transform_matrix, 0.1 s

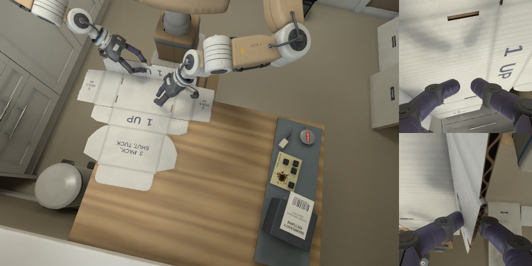R 297 -55 877, 0 67 -74, -100 -1 0, 0, tips 0 -8 145, 0 6 146. L 409 32 886, 15 -57 -81, 98 1 18, 11, tips 0 14 146, 0 -14 147. Base. Camera 703 215 1547, -28 -2 -96, -21 98 5
right matrix: 0.008 -1.000 -0.002 0.297 -0.741 -0.007 0.672 -0.055 -0.672 -0.004 -0.741 0.877; gripper: 0.000; thumb: 0.000 -0.008 0.145; index: 0.000 0.006 0.146
left matrix: 0.099 0.983 0.155 0.409 0.824 0.006 -0.566 0.032 -0.558 0.183 -0.810 0.886; gripper: 0.011; thumb: 0.000 0.014 0.146; index: 0.000 -0.014 0.147
base: 0.000 0.000 0.000

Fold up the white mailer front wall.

right matrix: 0.001 -1.000 0.003 0.305 -0.741 0.001 0.672 -0.061 -0.672 -0.003 -0.740 0.877; gripper: 0.001; thumb: 0.000 0.006 0.138; index: 0.000 -0.017 0.133
left matrix: 0.098 0.983 0.154 0.409 0.825 0.006 -0.565 0.032 -0.557 0.183 -0.810 0.886; gripper: 0.012; thumb: 0.000 0.013 0.146
